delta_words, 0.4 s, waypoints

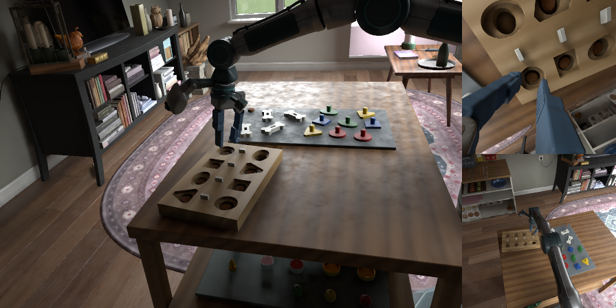R -66 463 941, -13 99 -6, -88 -14 -45, 31. Base. Camera 529, -4 47 88, 100 8 0

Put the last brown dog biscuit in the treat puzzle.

R right 20 up 25 away 77 tipaway 4 ccw 3 tipleft 3 B500500500
